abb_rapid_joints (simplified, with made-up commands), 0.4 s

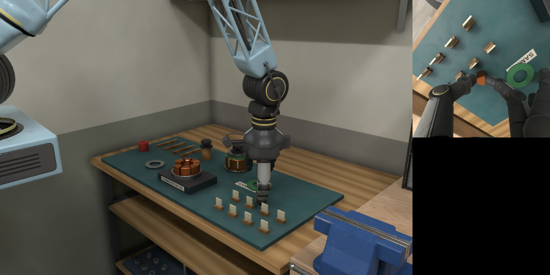R joints 32 43 12 112 -12 26 -59, 630 -225 53, 3 4 -100, 68 73 4, 15, tips 0 -21 175, 30 119 161, 0 17 178, -30 119 162. Torso joints 587. Camera -25 -826 497, 59 74 -32, 78 -63 -3
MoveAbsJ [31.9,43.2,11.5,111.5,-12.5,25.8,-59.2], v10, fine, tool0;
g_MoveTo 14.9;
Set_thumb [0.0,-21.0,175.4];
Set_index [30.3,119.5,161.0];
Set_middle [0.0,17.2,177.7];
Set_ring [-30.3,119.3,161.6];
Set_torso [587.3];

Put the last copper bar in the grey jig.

MoveAbsJ [32.5,40.1,13.5,113.0,-13.3,27.8,-61.9], v80, fine, tool0;
g_MoveTo 0.5;
Set_thumb [0.0,-12.6,172.1];
Set_index [30.3,106.9,169.3];
Set_middle [0.0,2.9,171.8];
Set_ring [-30.3,106.7,169.9];
